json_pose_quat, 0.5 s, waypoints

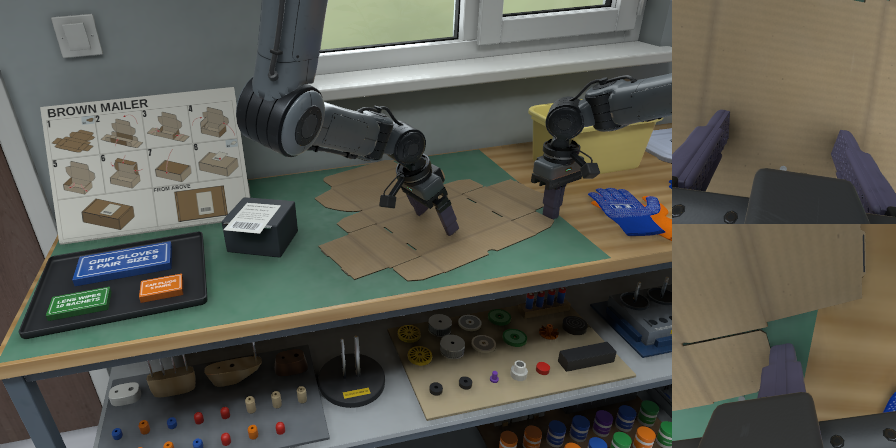R 294 -231 813, 0 0 -100, 33 -94 0, 0. L 318 18 820, 14 -39 -91, -94 -34 0, 94. Base. Camera -637 348 1376, 87 -10 -49, -15 -99 -6
{"right": {"position": [0.294, -0.231, 0.813], "rotation": [0.001, 0.985, 0.170, 0.002], "gripper": 0.000}, "left": {"position": [0.318, 0.018, 0.820], "rotation": [0.123, 0.799, -0.562, 0.175], "gripper": 0.094}, "base": [0.000, 0.000, 0.000]}

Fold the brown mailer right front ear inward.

{"right": {"position": [0.228, -0.217, 0.813], "rotation": [-0.003, 0.999, 0.035, 0.001]}, "left": {"position": [0.318, 0.015, 0.816], "rotation": [0.143, 0.715, -0.666, 0.157]}}
